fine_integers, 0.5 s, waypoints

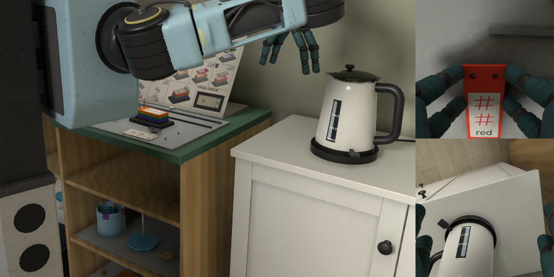R 508 -160 260, 0 0 -100, 0 100 0, 112, tips 19 -66 131, 19 66 131, -19 66 131, -19 -66 131. L 349 427 32, -9 -2 -100, -29 96 0, 36, tips 19 25 130, 19 -27 131, -19 -27 131, -19 26 131. Base. Camera -339 -850 463, 62 71 -35, 76 -65 2
50772,-16010,26038,-10,-31390,24,11170,1858,-6584,13116,1857,6569,13121,-1857,6569,13121,-1857,-6569,13122,34891,42691,3155,4500,-30144,139,3610,1854,2547,13039,1857,-2683,13085,-1857,-2669,13058,-1857,2575,13085,0,0,0

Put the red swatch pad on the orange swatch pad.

50732,-16027,26058,-10,-31389,4,11170,1858,-6583,13116,1857,6567,13123,-1857,6567,13123,-1857,-6567,13123,36509,39590,10288,-2390,-30675,328,2120,1853,1126,12608,1857,-318,12312,-1857,-399,12307,-1857,326,12331,-4,10,0
